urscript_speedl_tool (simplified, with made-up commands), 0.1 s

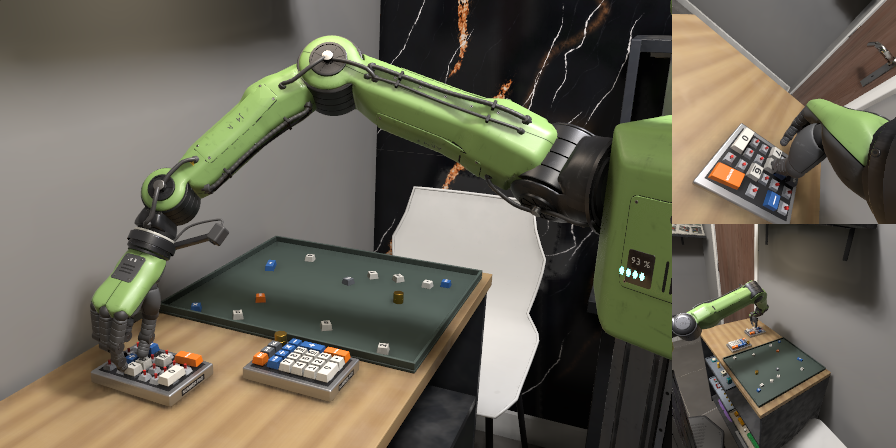R -270 450 813, -7 100 3, -43 0 -90, 13, tips 15 25 124, 15 65 125, 6 43 73, -10 40 66. Base. Camera 500, 0 31 95, 100 -1 0

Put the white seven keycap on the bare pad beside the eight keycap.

speedl(in_tool([-0.001, -0.002, -0.012, 0.00, 0.00, 0.00]), a=5)
rq_move(224)
set_thumb([-0.002, 0.018, 0.000])
set_index([0.000, 0.000, 0.000])
set_middle([0.000, 0.000, 0.000])
set_ring([0.000, 0.000, 0.000])
set_base([0.000, 0.000, 0.00])
